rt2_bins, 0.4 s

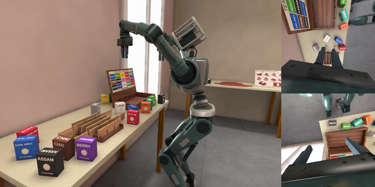R 299 -187 400, 0 0 -100, 0 100 0, 110. L 467 222 417, 0 0 -100, -95 32 0, 22. Base. Camera -45 1246 405, 34 -91 -22, -93 -36 2

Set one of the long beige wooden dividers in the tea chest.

0 128 128 128 128 128 128 0 131 134 128 129 127 137 205 128 128 128
